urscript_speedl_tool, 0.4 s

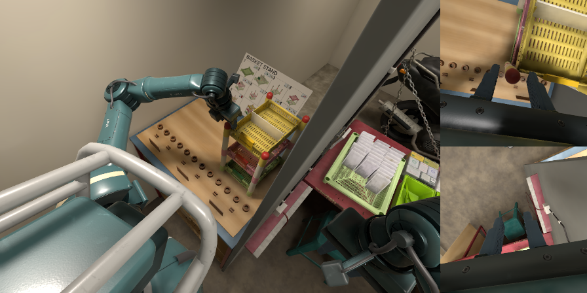R 232 425 54, 0 100 0, -59 0 81, 32. L 57 541 491, 25 94 24, 70 -1 -71, 44. Base. Camera 897, 4 82 58, 100 -5 0

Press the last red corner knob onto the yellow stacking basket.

speedl(in_tool([0.000, 0.000, 0.000, 0.00, 0.00, 0.00]), a=5) # right
rq_move(182) # right
speedl(in_tool([0.023, -0.108, -0.116, 0.00, 0.00, 0.00]), a=5) # left
rq_move(152) # left
set_base([0.000, 0.000, 0.000])
